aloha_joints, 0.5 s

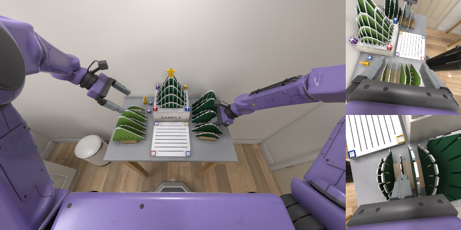R joints 139 22 1 111 30 -37 74, 466 -215 938, 5 47 -88, 100 -10 0, 2. L joints 156 -12 -24 109 88 -98 74, 461 213 1133, 0 -65 -76, -100 0 0, 94. Torso joints 797. Base. Head 0 54. Camera 123 0 1502, 58 0 -81, 1 -100 0
[2.715, -0.210, -0.427, 1.902, 1.531, -1.713, 1.286, 1.00, 2.429, 0.391, 0.024, 1.942, 0.517, -0.642, 1.288, 0.02, 0.797, 0.000, 0.000, 0.000, 0.006, 0.951]

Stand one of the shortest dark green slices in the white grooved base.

[2.716, -0.209, -0.427, 1.904, 1.530, -1.713, 1.284, 1.00, 2.545, 0.359, -0.004, 1.972, 0.533, -0.725, 1.362, 0.00, 0.797, 0.000, 0.000, 0.000, 0.008, 0.949]
